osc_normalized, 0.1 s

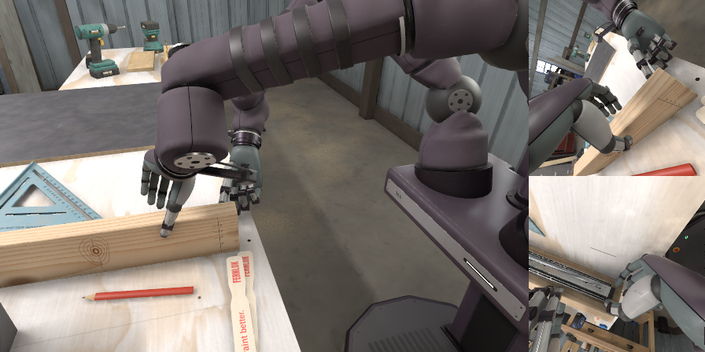R 616 -85 62, 38 92 -5, -2 -5 -100, 12, tips 18 30 140, 15 78 140, 6 35 80, -9 32 70, -22 32 63. L 721 -48 91, 36 -8 -93, 6 100 -6, 52, tips 15 -8 140, 21 -76 141, 4 -76 140, -12 -76 136, -27 -79 121. Camera 670 449 459, -20 -83 -53, -97 25 -1

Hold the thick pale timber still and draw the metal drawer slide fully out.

[0.003, 0.003, 0.000, 0.000, 0.000, 0.000, 0.78, 0.000, 0.000, 0.000, 0.000, 0.000, 0.000, 0.000, 0.000, 0.000, 0.000, 0.000, 0.000, 0.000, 0.000, 0.000, 0.000, 0.000, 0.000, 0.000, 0.000, 0.000, 0.08, 0.000, 0.000, 0.000, 0.000, 0.000, 0.000, 0.000, 0.000, 0.000, 0.000, 0.000, 0.000, 0.000, 0.000, 0.000]
